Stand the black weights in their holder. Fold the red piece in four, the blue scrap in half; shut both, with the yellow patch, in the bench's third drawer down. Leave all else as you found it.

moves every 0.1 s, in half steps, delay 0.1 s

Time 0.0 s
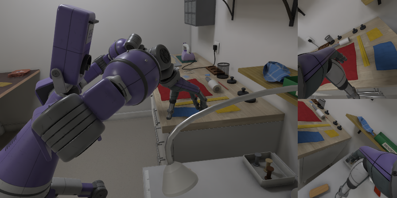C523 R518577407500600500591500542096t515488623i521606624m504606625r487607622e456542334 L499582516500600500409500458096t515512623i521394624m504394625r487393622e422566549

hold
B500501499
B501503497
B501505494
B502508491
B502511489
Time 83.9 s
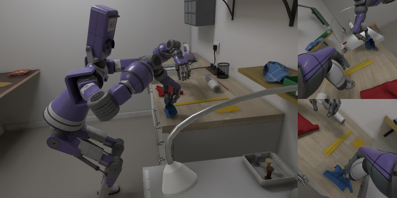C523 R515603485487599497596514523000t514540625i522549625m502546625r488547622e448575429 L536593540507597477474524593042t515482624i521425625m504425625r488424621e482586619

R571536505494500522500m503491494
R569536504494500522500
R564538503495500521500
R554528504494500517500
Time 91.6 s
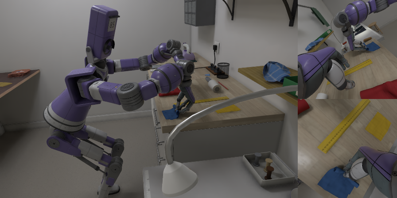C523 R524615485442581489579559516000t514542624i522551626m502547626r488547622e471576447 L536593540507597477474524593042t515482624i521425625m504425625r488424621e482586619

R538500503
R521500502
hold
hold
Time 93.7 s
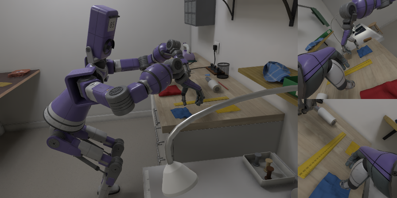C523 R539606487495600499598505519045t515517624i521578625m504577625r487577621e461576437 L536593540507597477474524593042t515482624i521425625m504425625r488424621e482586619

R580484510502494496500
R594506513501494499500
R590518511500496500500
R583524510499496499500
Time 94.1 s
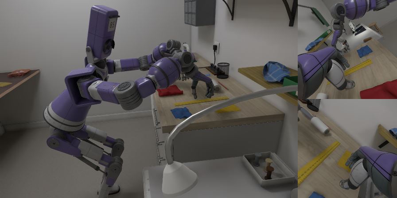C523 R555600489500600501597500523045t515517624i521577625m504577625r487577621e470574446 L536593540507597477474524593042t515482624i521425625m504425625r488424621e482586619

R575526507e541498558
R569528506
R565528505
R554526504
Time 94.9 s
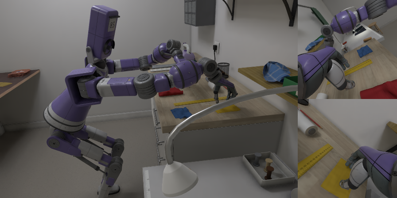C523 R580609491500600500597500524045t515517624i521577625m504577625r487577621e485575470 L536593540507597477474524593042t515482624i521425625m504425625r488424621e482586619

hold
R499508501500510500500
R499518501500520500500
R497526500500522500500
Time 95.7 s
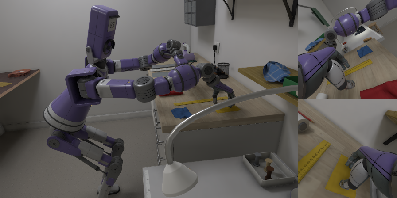C523 R580616491500600500600500507045t515517624i521577625m504577625r487577621e484578467 L536593540507597477474524593042t515482624i521425625m504425625r488424621e482586619

hold
hold
hold
Rt500504500i500496500m500496500r500495500
hold
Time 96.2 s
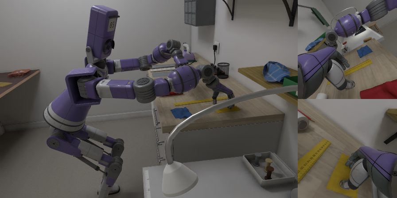C523 R579617491500600500600500507045t515517624i521577625m504577625r487577621e484579467 L536593540507597477474524593042t515482624i521425625m504425625r488424621e482586619

Rm500496500
Rt500505500i500496500m500496500r500496500
Ri500496500m500496500r500496500
Rm500496500r500496500
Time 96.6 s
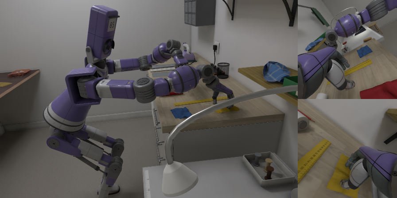C523 R579617491500600500600500507039t515518624i521573625m504572625r488572621e484579467 L536592540507597477474524593042t515482624i521425625m504425625r488424621e482586619

Rt500505500i500496500m500496500r500496500
Rm500496500r500496500
Rt501505500i500496500m500496500r500496500
Rt501506500i501496500m500496500r500496500
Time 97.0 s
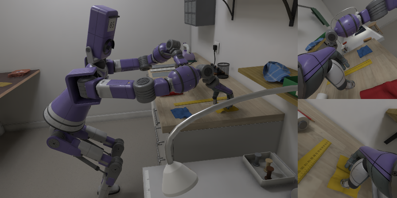C523 R579617491500600500600500507033t514520624i520568625m504567625r488566621e484579467 L535592540507597477474524593042t515482624i521425625m504425625r488424621e482586619

Rm500496500r500496500
Rt501506500i500496501m500496501r500496500
Rt500507500i500496501m500496501r500496500
Rt500507500i500495500m500495500r500496500
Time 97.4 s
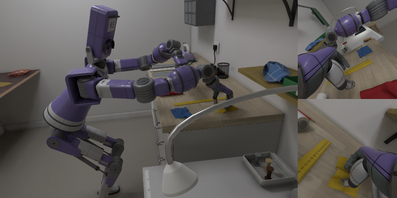C523 R579617491500600500600500507026t515522625i521564625m504562625r488561621e484579467 L535592540507597477474524593042t515482624i521425625m504425625r488424621e482586619

Rt500506500i500494500m500494500r500496500
Rt500506500i500494500m500494500r500496500
Rt500507500i500494500m500495500r500496500
Rt500507500i500493500m500494500r500496500
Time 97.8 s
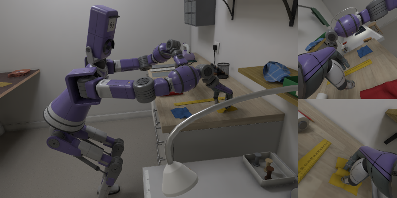C523 R579617491500600500600500507013t515529625i521558626m504556626r488557621e484579467 L535592540507597477474524593042t515482624i521425625m504425625r488424621e482586619

Rt500508499i500494499m500494499r500495500
Rt500509499i500493498m500494499r500495500
Rt500508499i500494498r500495500
Rt500507499r500496500
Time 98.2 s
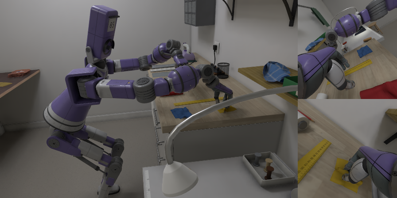C523 R579617491500600500600500507000t515535625i521550625m504549625r487551621e484579467 L535592540507597477474524593042t515482624i521425625m504425625r488424621e482586619

hold
Rt502515495i499494498m500496498
Rt503527488i498487494m501493496
Rt505536482i497481491m501490495
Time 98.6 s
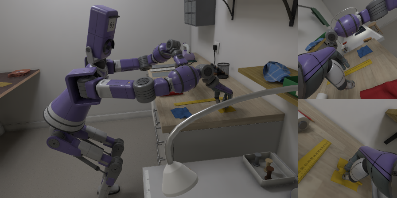C523 R579617491500600500600500507000t514537625i522550625m504548625r487547622e484579467 L535592540507597477474524593042t515482624i521425625m504425625r488424621e482586619

hold
hold
hold
R499496499i497481490 L497498514501492501500
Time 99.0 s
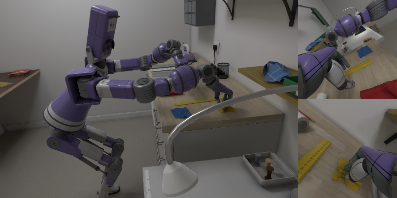C523 R579617491500600500600500507000t514539624i522550625m505547625r487547621e484579467 L536592540507597477474524593042t515482624i521425625m504425625r488424621e482586619

R493478498 L488496531501484501500
R486452500 L479490547501476504500
R476434501e486468480 L473488559503470506500
R458434502500496500500e480468464 L473486561505466506500
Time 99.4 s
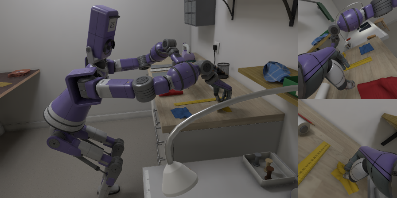C523 R577610491500600500600500507000t514539624i522550625m505547625r487547621e484577465 L533591548508598479460522589042t515482624i521425625m504425625r488424621e479586626

R441436501500494500500e468474448 L473488564507466507500
R424440501500494500500e464476441 L473488564505466506500
R416446505501494501500 L473488564505466506500
R409454509500492503500 L471488566504466507500
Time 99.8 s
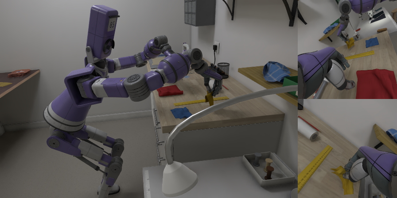C523 R563597491501600500599499511000t514539624i521550625m505548626r487547621e477571455 L527589562508599485438517576042t515482624i521425625m504425625r488424621e472584638

R408456513500492503500 L473484564504466507500
R406462514501492501500 L473486564507466507500
R403466517501492501500 L474486566505466506500e465474536
R405470518500492503500 L474488563505466506500
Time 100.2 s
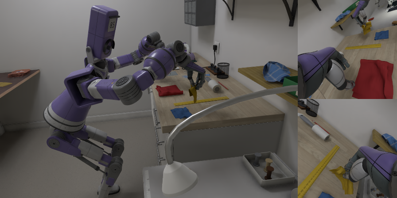C523 R544588494501600500599499516000t514539624i521550625m505548626r487547621e468569445 L521585576507599491419511558042t515482624i521425625m504425625r488424621e465581648

R405472521500490503500 L474488566505466506500
R409476520500492503500e468490475 L474488566505466506500
R419478516501494501500e471486481 L474488563504466507500
R436482514501494501500 L473486564505466509500
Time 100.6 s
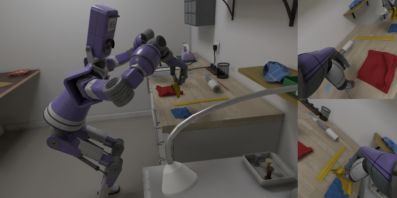C523 R524582498501600500598499522000t514539624i521550625m505548626r487547621e461567438 L515583591505600495407506535042t515482624i521425625m504425625r488424621e457577655

R457488510 L473488561507468507500
R481492507 L480488552504472504500
R496498501499498501500 L486494535503480503500
L492496518503490503500
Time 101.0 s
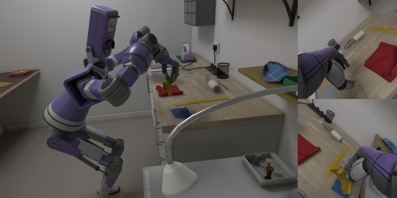C523 R516580500500600500597500524000t514539624i521550625m505548626r487547621e457566436 L510580603501600499401501513042t515482624i521425625m504425625r488424621e451574659

hold
hold
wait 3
B499499500
B493494500
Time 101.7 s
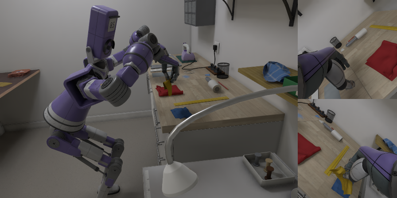C523 R516580500500600500597500524000t514540624i521550625m505548626r487547621e457565436 L509580605500600500401500511042t515482624i521425625m504425625r488424621e451574660

B484486501
B475478501
B469473501
B465470501
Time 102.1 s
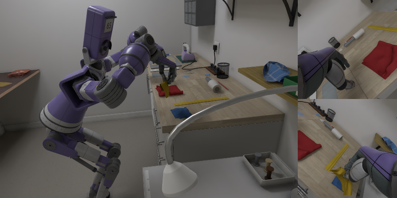C523 R510580495500600500597500525000t514540624i521550625m505548626r487547621e452565430 L503580599500600500401500511042t515482624i521425625m504425625r488424621e445574654

B462468502
B463468502
B466471501
B470475501
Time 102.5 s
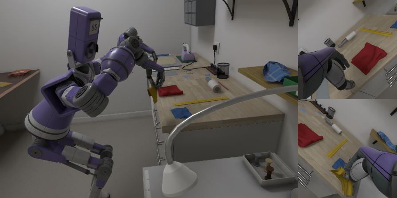C523 R495580481500600500597500525000t514540624i521550625m505548626r487547621e437565416 L487580585500600500401500510042t515482624i521425625m504425625r488424621e429574640

B478481501
B487489501
hold
hold
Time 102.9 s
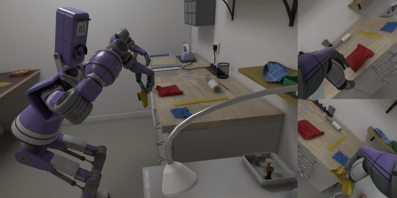C523 R485580471500600500597500525000t514540624i521550625m505548626r487547621e428565407 L477580576500600500401500510042t515482624i521425625m504425625r488424621e419574631

L503502503
hold
R499500499
hold
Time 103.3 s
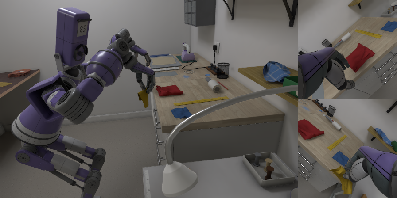C523 R486580472500600500597500525000t514540624i521550625m505548626r487547621e428565407 L478580577500600500400500510042t515482624i521425625m504425625r488424621e419574631

hold
hold
L496514493
L493530484500498500500
L492552474500496500500
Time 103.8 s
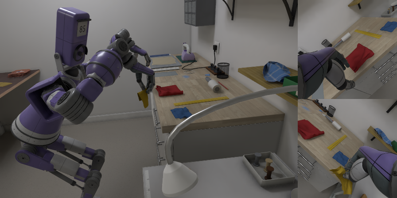C523 R486580472500600500597500525000t514540624i521550625m505548626r487547621e428565407 L477581576500600500401500510042t515482624i521425625m504425625r488424621e419574631

L490570466500496500500
L484582460500496500500
L484590457499496499500
L486594456500496497500
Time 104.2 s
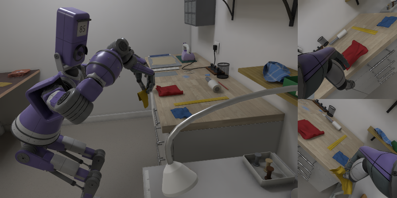C523 R486580472500600500597500525000t514540624i521550625m505548626r487547621e428565407 L475595569500600500400500507042t515482624i521425625m504425625r488424621e419580631

L487594457499498496500e504538496
L488592461499498493500e503538494
L490592463499498490500e505544490
L491596464499498487500
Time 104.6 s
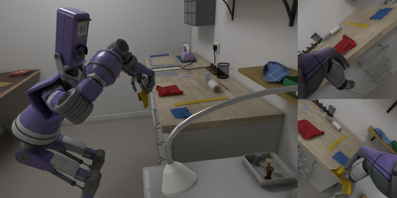C523 R486580472500600500597500525000t514540624i521550625m505548626r487547621e428565407 L472616560503600500400503505042t515482624i521425625m504425625r488424621e420588630

L494594467499500487500
L495598466500500486500
L497594467499500484500
L497594467499500484500e495562480
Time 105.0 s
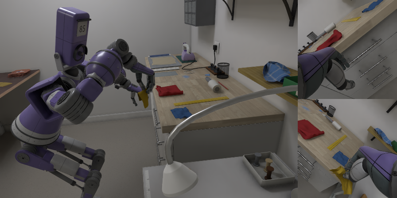C523 R486580472500600500597500525000t514540624i521550625m505548626r487547621e428565407 L471637552513599500401513504042t515482624i521425625m504425625r488424621e421602626

L495596469499500484500e494560476
L497598467499500484500e491564473
L497598467501500483500e488566467
L498598469499500482500e485562467
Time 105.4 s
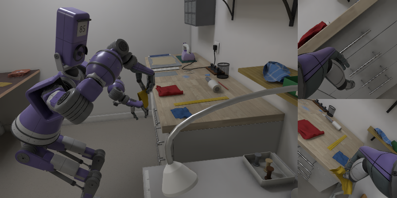C523 R486580472500600500597500525000t514540624i521550625m505548626r487547621e428565407 L471658545524597499403524504042t515482624i521425625m504425625r488424621e420615621

L504594475498500483500e484556468
L511590479499500482500e485550467
L520586484499500482500e488544467
L527582491499500482500e490538469
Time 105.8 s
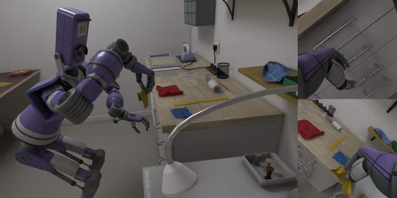C523 R486580472500600500597500525000t514540624i521550625m505548626r487547621e428566407 L472679539536593499407536504042t515482624i521425625m504425625r488424621e417628614

L533578497499500482500e491534467
L540570501499500482500e495530466
L539564504499500482500e498528466
L532550505499500484500e499522470
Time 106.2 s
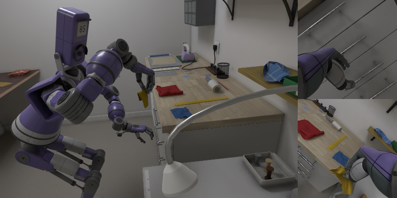C523 R486580472500600500597500525000t514540624i521550625m505548626r487547621e428565407 L479696538549587498413549504042t515482624i521425625m504425625r488424621e415636606

L524534505499500490500
L513516502499500496500
hold
hold
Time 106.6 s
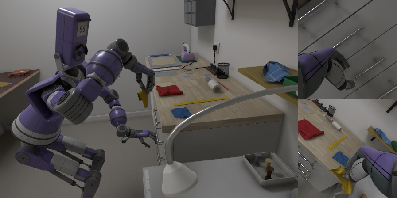C523 R486580472500600500597500525000t514540624i521550625m505548626r487547621e428565407 L485704538556583497417556503042t515482624i521425625m504425625r488424621e415639601

hold
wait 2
L500498503
hold
hold
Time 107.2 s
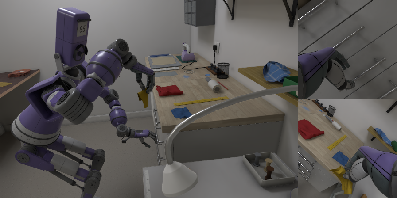C523 R486580472500600500597500525000t514540624i521550625m505548626r487547621e428565407 L485703538556583497417556503042t515482624i521425625m504425625r488424621e415639602

hold
L506510500t500498500r500503500
L513520502t500489499i500504500m500503500
L517528501t500497500i500501500m500502500r500501500
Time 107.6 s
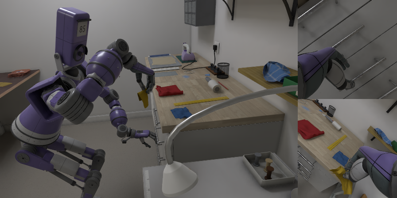C523 R486580472500600500597500525000t514540624i521550625m505548626r487547621e428565407 L486705539556583497417556503041t515481624i521425625m504425625r488425621e415639601

L520534501t500493499i500503500m500502500r500501500
L521536499t500503500i500501500m500501500
L523534501
L518530502
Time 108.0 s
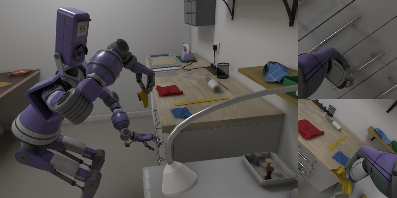C523 R486580472500600500597500525000t514540624i521550625m505548626r487547621e428565407 L490712539556583497417556503033t515476624i521428625m504427625r488427621e416642596

L513524502
L506512500e507500487
hold
hold
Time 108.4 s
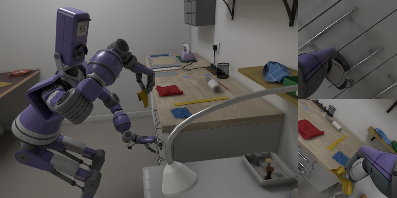C523 R486580472500600500597500525000t514540624i521550625m505548626r487547621e428565407 L493716539556583497417556503035t515478624i521428625m504428625r488427621e417643592

hold
Lt500498500i500502500m500503500r500502500
Lt500496500i500504500m500505500r500504500
Lr500504500
Lt500496500i500504500m500505500r500504500
Lt500497500i500504500m500505500r500504500
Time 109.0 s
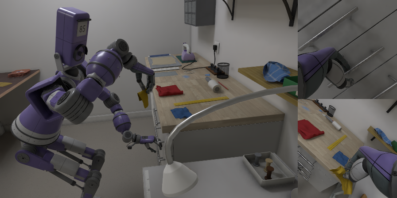C523 R486580472500600500597500525000t514540624i521550625m505548626r487547621e428565407 L493716539556583497417556503029t515475624i521431625m504432625r488430621e417643592

Lt500497500i500504500m500505500r500504500
Lt500497500i500504500m500505500r500504500
Lt500497500i500504500m500505500r500504500
Lt500497500i500504500m500505500r500504500
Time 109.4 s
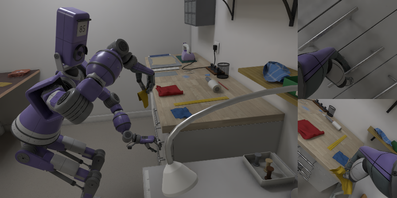C523 R486580472500600500597500525000t514540624i521550625m505548626r487547621e428565407 L493716539556583497417556503020t515472624i521436625m504438625r488435621e417643592

Lt500496500i500504500m500505500r500504500
Lt500496500i500504500m500505500r500504500
Lt500496500i500504500m500505500r500504500
Lt500496500i500505500m500500499r500504500
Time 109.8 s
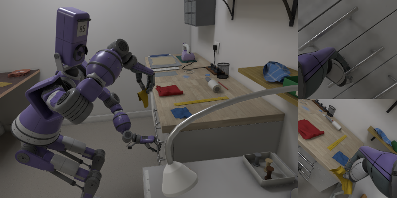C523 R486580472500600500597500525000t514540624i521550625m505548626r487547621e428565407 L493716539556583497417556503011t515468624i521440625m504443626r488440621e417642592

Lt500496500i501500500m500499499r500504500
Lt499496500r500504500
Lt499496500r500504500
Lt500494498i499506498m500502499r500501500
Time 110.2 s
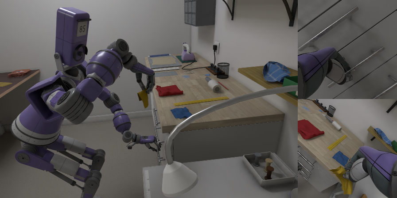C523 R486580472500600500597500525000t514540624i521550625m505548626r487547621e428565407 L493716539556583497417556503006t515463624i522441626m504443625r488444622e417642592

L500500500t503477490i498516494m500507497r501504498
Lt506463479i498524489m501512494r501507497
Lt506460475i499526487m501513493r501508496
hold
Lt505464478i499525487r501507497
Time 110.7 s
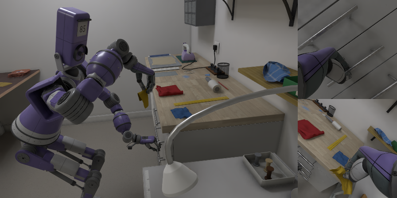C523 R486580472500600500597500525000t514540624i521550625m505548626r487547621e428565407 L493717539555583497417555503000t516458622i521444625m505447624r488446621e417643591

Lm500509495
Lt505466479m500508496
hold
L497488497
L485490495
L468490495
